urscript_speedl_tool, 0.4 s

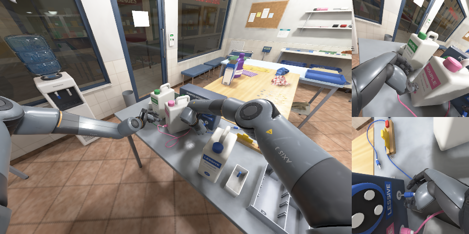R 185 541 574, 34 47 81, 43 69 -58, 17, tips 15 23 123, 26 70 125, 6 44 75, -13 40 68. L -108 459 553, 75 51 41, 52 -8 -85, 34, tips 18 -21 124, 26 -72 124, 6 -72 124, -13 -40 66. Base. Camera 1475, 0 63 77, 100 0 0

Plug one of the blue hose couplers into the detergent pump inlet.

speedl(in_tool([0.003, 0.000, 0.001, 0.00, 0.00, 0.00]), a=5) # right
rq_move(217) # right
set_thumb([0.000, 0.000, 0.000]) # right
set_index([0.001, -0.003, -0.001]) # right
set_middle([0.000, 0.000, -0.003]) # right
set_ring([0.000, 0.000, 0.000]) # right
speedl(in_tool([0.001, 0.001, 0.002, 0.00, 0.00, 0.00]), a=5) # left
rq_move(164) # left
set_thumb([0.000, 0.000, 0.000]) # left
set_index([0.000, 0.000, 0.000]) # left
set_middle([0.000, 0.000, 0.000]) # left
set_ring([0.000, 0.000, 0.000]) # left
set_base([0.000, 0.000, 0.000])
